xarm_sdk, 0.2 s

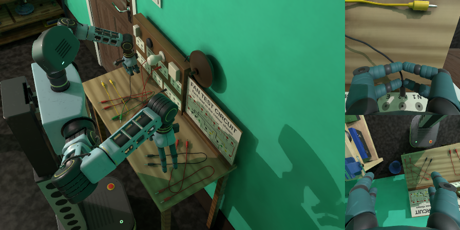R 315 -354 436, 0 0 -100, 0 100 0, 112, tips 19 -66 131, 19 66 131, -19 66 131, -19 -66 131. L 420 449 47, 3 0 -100, -18 98 -1, 0, tips 19 6 109, 19 -6 109, -19 -9 109, -19 9 109. Base. Camera 103 -936 1382, 25 59 -77, 93 -37 2
right.set_servo_cartesian([315.4, -353.7, 436.4, 179.9, -0.1, 180.0])
right.set_gripper_position(850)
right.move_thumb(18.6, -65.9, 131.2)
right.move_index(18.6, 65.7, 131.2)
right.move_middle(-18.6, 65.7, 131.2)
right.move_ring(-18.6, -65.7, 131.2)
left.set_servo_cartesian([420.4, 449.2, 46.8, -179.6, 1.5, -169.5])
left.set_gripper_position(0)
left.move_thumb(18.6, 6.0, 108.6)
left.move_index(18.6, -6.3, 108.5)
left.move_middle(-18.6, -8.6, 108.5)
left.move_ring(-18.6, 8.8, 108.7)
base.move(0.0, 0.0, 0.0)

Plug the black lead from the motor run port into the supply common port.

right.set_servo_cartesian([315.3, -353.9, 436.4, 179.9, -0.1, 180.0])
left.set_servo_cartesian([429.7, 451.4, 46.1, -179.9, 1.6, -169.3])
left.move_thumb(18.6, 4.2, 107.5)
left.move_index(18.6, -3.6, 106.5)
left.move_middle(-18.6, -4.7, 106.2)
left.move_ring(-18.6, 4.8, 106.2)
